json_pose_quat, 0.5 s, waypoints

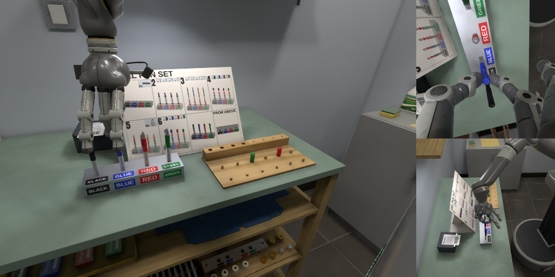R 682 81 163, -9 7 -99, -86 51 11, 6, tips 0 -16 175, 30 95 176, 0 14 180, -30 95 176. Camera 169 194 389, 69 -56 -46, -62 -79 3
{"arm": {"position": [0.682, 0.081, 0.163], "rotation": [0.023, 0.494, -0.868, -0.051], "gripper": 0.006, "thumb": [0.000, -0.016, 0.175], "index": [0.030, 0.095, 0.176], "middle": [0.000, 0.014, 0.180], "ring": [-0.030, 0.095, 0.176]}}

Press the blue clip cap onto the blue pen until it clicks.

{"arm": {"position": [0.683, 0.080, 0.150], "rotation": [0.022, 0.494, -0.868, -0.049], "gripper": 0.000, "thumb": [0.000, 0.014, 0.159], "middle": [0.000, -0.035, 0.147], "ring": [-0.030, 0.094, 0.176]}}
